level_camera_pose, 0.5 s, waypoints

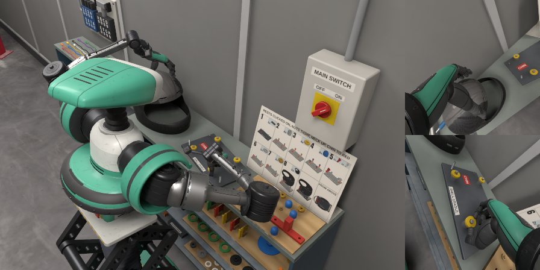R 43 1057 1088, 0 100 0, 23 0 97, 12, tips 17 27 107, 18 65 107, 7 44 68, -10 41 60, -21 40 54. L -184 784 1400, -1 100 0, -86 -1 -51, 96, tips 15 12 123, 21 -106 124, 4 -106 125, -13 -107 122, -28 -104 102. Base. Camera 1095, 0 62 78, 100 0 0
R511764522500600500523500597012t500500500i500500500m500500500r500500500l500500500 L454696600499600500414499449096t500500500i500500500m500500500r500500500l500500500 B500500500

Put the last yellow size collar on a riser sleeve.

R511766522500600500523500597011i500499500m500500499l500499500
